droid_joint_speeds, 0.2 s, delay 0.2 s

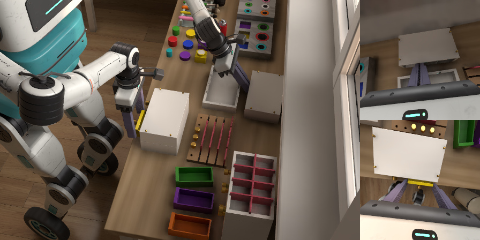R joints 94 17 -110 109 -96 71 78, 376 -31 69, 5 1 -100, 24 -97 0, 85. L joints 59 47 -78 91 -144 62 68, 613 299 22, 56 13 -82, 22 -98 0, 3. Torso joints 348. Base. Camera 871 -745 1090, -28 58 -76, 90 44 0

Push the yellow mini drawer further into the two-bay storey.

[0.00, 0.01, -0.01, 0.04, -0.02, 0.00, 0.03, 0.34, 0.00, 0.00, 0.00, 0.00, 0.00, 0.00, 0.00, 1.00, 0.000, 0.000, 0.000, 0.00]
